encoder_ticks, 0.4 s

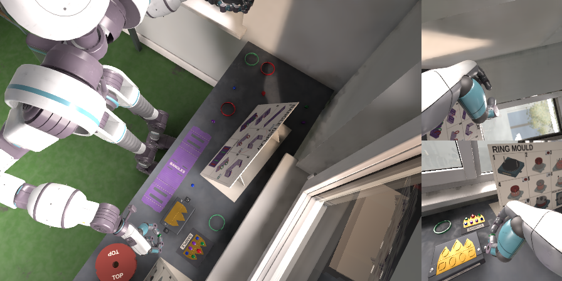R joints -42 27 23 131 12 -40 80, 313 -456 66, 42 33 -84, 58 -82 -3, 0, tips 24 42 134, 28 70 136, 8 55 85. L joints -22 12 42 136 116 -43 39, 377 366 432, 44 -83 34, -90 -42 13, 12, tips 24 -36 133, 26 -81 135, 9 -54 93. Torso joints 549. Camera 513 -391 1420, -9 26 -96, 96 29 -1
1570,2354,2306,3535,2180,1593,2960,0,24,42,134,28,70,136,8,55,85,1794,2189,2527,3593,3364,1555,2494,12,24,-36,133,26,-81,135,9,-54,93,549

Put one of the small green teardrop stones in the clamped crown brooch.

1673,2194,2272,3586,1994,1409,3049,0,24,45,133,28,67,134,8,55,84,1795,2190,2526,3593,3364,1555,2494,11,24,-35,133,26,-81,135,9,-54,93,549
